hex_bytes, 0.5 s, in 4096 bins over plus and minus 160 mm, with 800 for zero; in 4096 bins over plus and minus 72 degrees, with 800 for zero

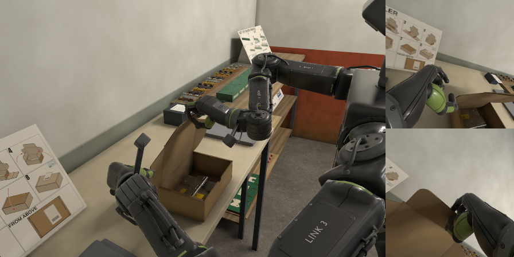R -17 374 813, -62 60 51, -54 -80 28, 0, tips 17 40 102, 19 54 108, 7 45 63, -10 43 56, -22 41 51. L -149 436 640, 30 48 83, 94 -1 -34, 17, tips 17 -24 106, 17 -69 107, 6 -43 75, -10 -40 66, -22 -39 60. Base. Camera 638, -1 44 90, 100 2 0

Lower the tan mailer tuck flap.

82E7068A76DD803830FFF8008008008008008008008008008008008008008008007F67F2800800800800D158008008008008008008008008008008008008008008008027FF801
